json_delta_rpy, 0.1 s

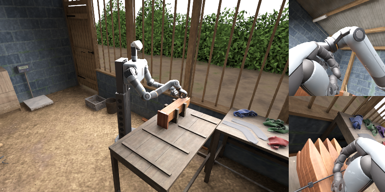R 628 -1 965, 0 -1 -100, 96 29 0, 0, tips 17 38 108, 24 49 108, 6 45 63, -14 43 56. L 485 51 984, -40 -92 1, -65 27 -71, 0, tips 13 -43 107, 24 -48 108, 6 -45 63, -14 -43 56. Base. Camera 719 -1724 1815, -27 86 -44, 95 30 0

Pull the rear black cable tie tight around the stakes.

{"right": {"position": {"x": 1.6, "y": -1.2, "z": 1.0}, "thumb": {"thumb_x": -1.0, "thumb_y": -6.0, "thumb_z": 2.0}, "index": {"index_x": 0.0, "index_y": 6.0, "index_z": 3.0}, "middle": {"middle_x": 0.0, "middle_y": -1.1, "middle_z": 4.0}, "ring": {"ring_x": -0.2, "ring_y": -0.2, "ring_z": 3.6}}}
